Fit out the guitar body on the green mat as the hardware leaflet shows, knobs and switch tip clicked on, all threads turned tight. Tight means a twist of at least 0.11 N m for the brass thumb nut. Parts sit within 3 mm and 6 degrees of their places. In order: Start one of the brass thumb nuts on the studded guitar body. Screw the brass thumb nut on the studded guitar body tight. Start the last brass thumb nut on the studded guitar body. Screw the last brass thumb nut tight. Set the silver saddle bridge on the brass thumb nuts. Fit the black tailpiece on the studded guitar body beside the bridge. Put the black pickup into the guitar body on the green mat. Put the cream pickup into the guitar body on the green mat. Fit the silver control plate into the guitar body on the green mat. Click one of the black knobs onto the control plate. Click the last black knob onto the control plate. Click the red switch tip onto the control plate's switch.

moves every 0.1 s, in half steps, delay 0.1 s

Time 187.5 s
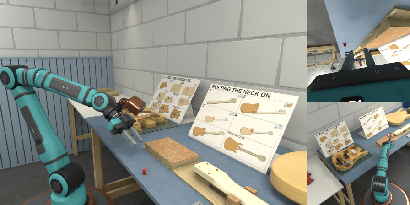C512 R480578436564560453560500580031

R528528378500540500500
R521526407498530499500
R513526439497520501500
R506520468
R501510486500506500500
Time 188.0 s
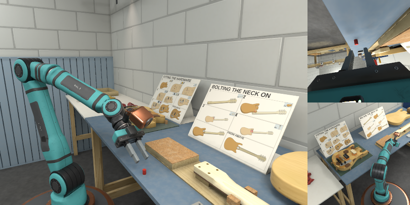C512 R485584415551560439576500564031

hold
hold
R498500499
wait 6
R501508496
R506516491
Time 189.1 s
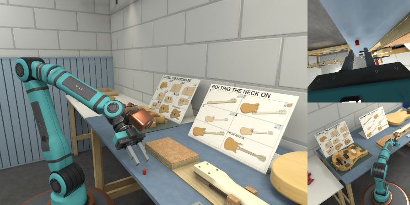C512 R485585414550560438578500563031

R510528487
R510534485
R508532486
R506524490
R503514493
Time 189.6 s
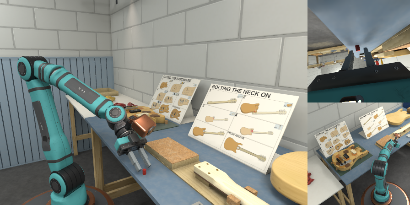C512 R487591412550560438578500563031

hold
hold
hold
R498498499500500500469
hold
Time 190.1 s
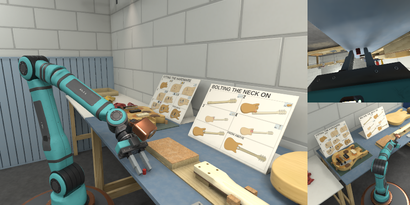C512 R487593411550560438578500563031

hold
hold
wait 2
R497480501
R496462509498496499500
R491452535498488499500
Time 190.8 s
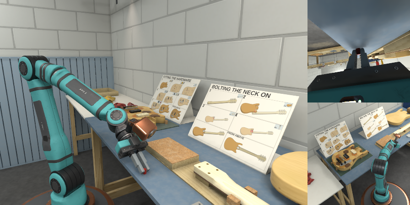C512 R487591411550560438578500563012

R482454568500476500500
R473462603500466500500
R466468626500458500500
R462472640500452500500
R462474646503450499500
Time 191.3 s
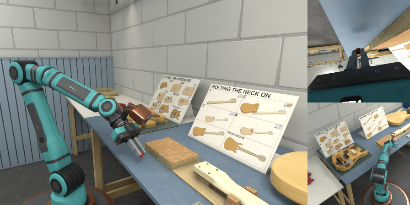C512 R483583429561560448564501577012

R463474649503450499500
R463474651503450499500
R461476650502450501500
R461478650502450501500
R460478652502448501500
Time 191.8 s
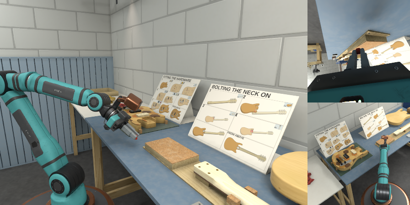C512 R475578459575560472534501594012

R460480652502448501500
R459482649504450501500
R460484647504450501500
R460486641502452501500
R462488635502454501500
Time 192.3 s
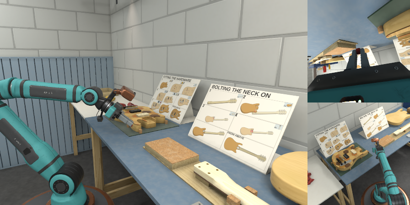C512 R467574490580560500499501600012

R462490631502456501500
R464490630504458501500
R462492629502458501500
R462492629502458501500
R460494628501458503500
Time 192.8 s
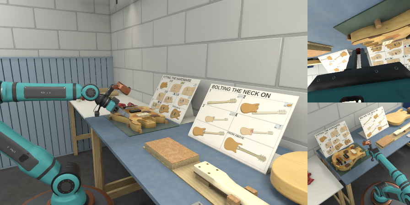C512 R459572516576560523470501595012

R459494632501456503500
R456494640501454503500
R456496646502452501500
R452498651502450501500
R452502644502452501500
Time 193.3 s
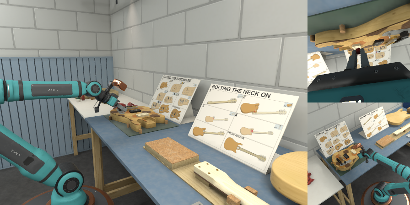C512 R451570544565560546442501581012

R455506633501456503500
R463510606501466503500
R475516574501476503500
R486514542502486501500
R493510519
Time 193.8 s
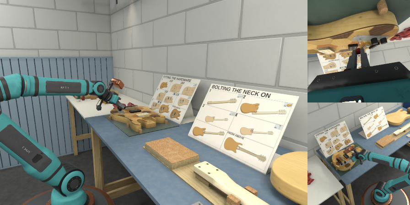C512 R444572567551561561423500564012

R497504507
hold
hold
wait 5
R500502500
R500506500
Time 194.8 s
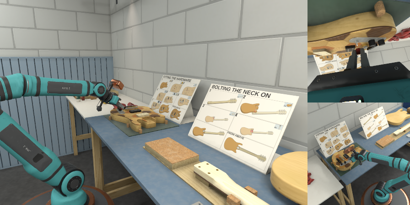C512 R443573568550560562422500563012

R500510500
R500512500
R500514500
R500516500
R500516500
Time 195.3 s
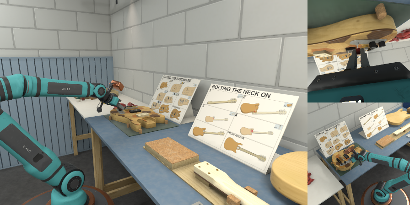C512 R443575568550560562422500563012

R500514500
R501514503
R503512503
R503516503
R504520506
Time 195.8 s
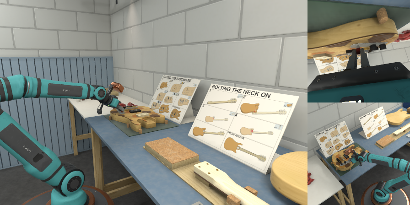C512 R443578568550560563422500563012

R504524506
hold
hold
R502502501497500501500
hold
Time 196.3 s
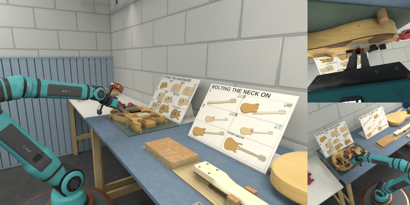C512 R443578568551559563422500563012

hold
hold
hold
hold
R500500500
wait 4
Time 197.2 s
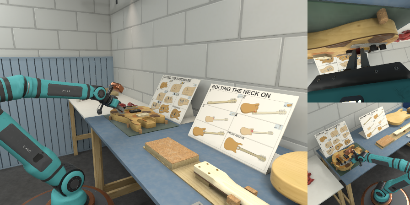C512 R443578568550560563422500563012

hold
hold
hold
R500500500500500500512
hold
R500498500
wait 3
R500486500497500501500
R500470500
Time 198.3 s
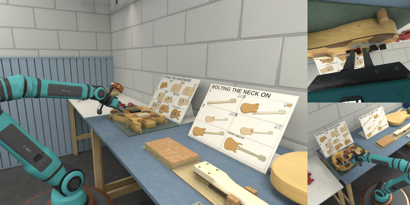C512 R443578568550560563422500563024

R500452500
R497442497500500500540
R490434487503500499540
R479432472503500499540
R463428453503500499540
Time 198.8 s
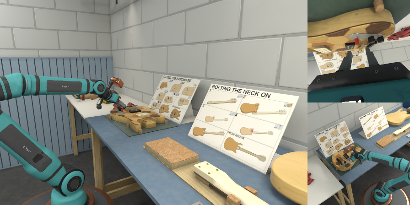C512 R443569567550560562422500563051

R448428435500500500540
R442430428500500500540
R443438431500500500540
R457454446500500500534
R471468463
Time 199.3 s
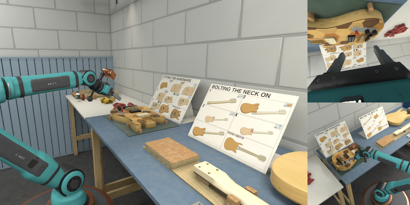C512 R433555555550559563422500563098

R486482482
hold
hold
R500500500
hold
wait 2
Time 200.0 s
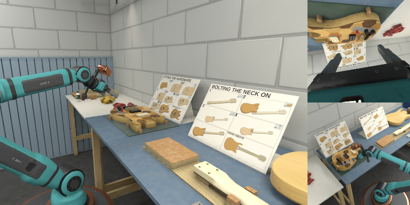C512 R429550550550560563422500563110

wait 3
R501500503
R503500503
hold
hold
R501500503
hold
hold
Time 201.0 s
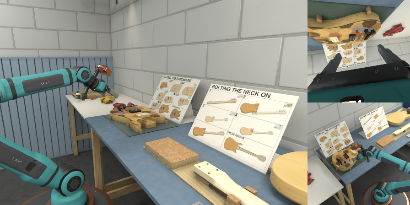C512 R429551550550560563422500563110

hold
hold
hold
hold
hold
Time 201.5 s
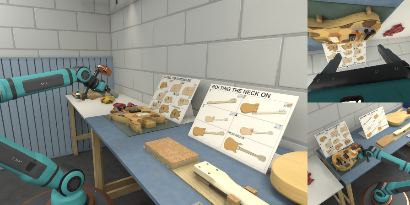C512 R429551551550560563422500563110

done
